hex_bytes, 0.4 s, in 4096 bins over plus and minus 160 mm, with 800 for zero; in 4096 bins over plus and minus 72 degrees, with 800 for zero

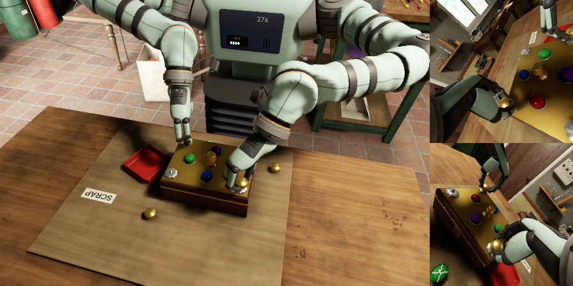R -75 444 477, 1 100 0, -7 1 -100, 18, tips 11 24 104, 20 55 105, 6 55 105. L 45 444 341, 1 100 0, 76 -1 65, 18, tips 14 -24 104, 20 -55 105, 5 -54 105. Base. Camera 558, -1 70 71, 100 2 0

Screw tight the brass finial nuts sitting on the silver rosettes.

80D8098008007F9D4EF5A8008008008008008008008008007F17FB7FE7FD7F2D4BF6C7EE804800800800800800800800800800800
